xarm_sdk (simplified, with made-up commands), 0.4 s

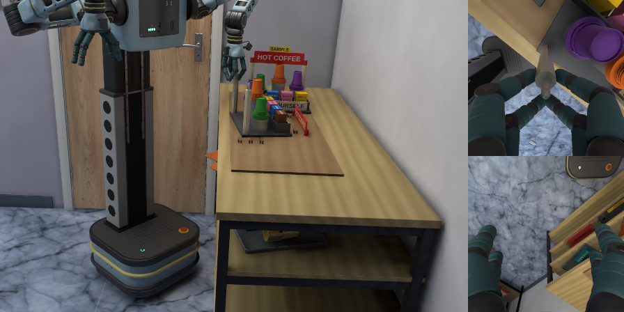R 319 -412 308, 0 0 -100, 0 100 0, 112, tips 19 -66 131, 19 66 131, -19 66 131, -19 -66 131. L 345 179 173, 0 0 -100, 100 -10 0, 16, tips 19 16 130, 19 -17 130, -19 -5 131, -19 5 131. Base. Camera 1597 -1224 619, -61 70 -39, 74 67 6
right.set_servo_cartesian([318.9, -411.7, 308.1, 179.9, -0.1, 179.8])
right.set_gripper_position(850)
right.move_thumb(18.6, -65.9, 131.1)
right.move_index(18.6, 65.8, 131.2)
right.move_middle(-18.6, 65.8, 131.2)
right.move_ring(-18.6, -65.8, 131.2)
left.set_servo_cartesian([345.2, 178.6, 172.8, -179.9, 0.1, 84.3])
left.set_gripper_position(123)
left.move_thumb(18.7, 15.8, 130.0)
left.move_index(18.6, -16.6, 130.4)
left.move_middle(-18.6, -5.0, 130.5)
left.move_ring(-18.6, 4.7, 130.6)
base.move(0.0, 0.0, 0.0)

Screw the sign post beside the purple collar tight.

right.set_servo_cartesian([318.6, -411.7, 308.2, 180.0, -0.1, 179.9])
right.move_thumb(18.6, -65.8, 131.2)
right.move_index(18.6, 65.7, 131.2)
right.move_middle(-18.6, 65.7, 131.2)
right.move_ring(-18.6, -65.7, 131.2)
left.set_servo_cartesian([340.2, 180.4, 173.4, -180.2, 0.1, 68.7])
left.set_gripper_position(10)
left.move_thumb(18.7, -5.8, 119.4)
left.move_index(18.6, 15.2, 112.0)
left.move_middle(-18.6, 26.0, 108.1)
left.move_ring(-18.6, -26.3, 108.1)
base.move(0.1, -0.1, 0.0)
